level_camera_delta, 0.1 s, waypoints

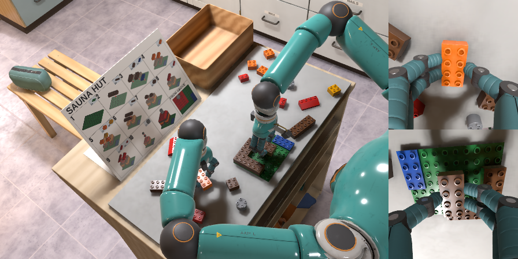R 89 1019 682, 1 100 2, -62 2 -78, 25, tips 0 -22 145, 12 20 146, -12 20 146. L -110 1055 600, 0 100 0, 86 0 51, 25, tips 0 22 145, 12 -21 146, -12 -21 146. Base. Camera 1951, -10 80 59, 99 13 0

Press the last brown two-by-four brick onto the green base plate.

R499501500500501500486t500523490i500479492m500480493 L500500500500500500485t500476489i500520492m500518493 B500500500
